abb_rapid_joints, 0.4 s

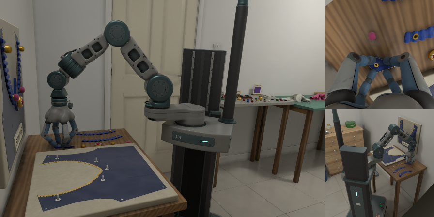R joints 48 12 33 104 0 43 -122, 367 -467 20, 0 -1 -100, 47 88 -1, 34, tips 0 -27 155, 26 0 155, 0 26 155, -26 0 155. Torso joints 555. Base. Camera 1093 221 400, -92 -32 -22, -34 94 6
MoveAbsJ [47.9,12.1,33.2,103.9,0.4,42.7,-122.2], vmax, fine, tool0;
g_MoveTo 34.1;
Set_thumb [0.0,-27.2,155.1];
Set_index [25.7,0.0,154.7];
Set_middle [0.0,25.9,154.6];
Set_ring [-25.9,0.0,154.9];
Set_torso [554.9];
Set_base [0.0,0.0,0.0];

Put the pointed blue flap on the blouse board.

MoveAbsJ [46.2,15.1,32.0,106.4,0.1,41.8,-109.3], vmax, fine, tool0;
g_MoveTo 18.8;
Set_thumb [0.0,-26.5,155.1];
Set_index [21.5,0.0,153.0];
Set_middle [0.0,21.3,152.7];
Set_ring [-21.2,0.0,153.1];
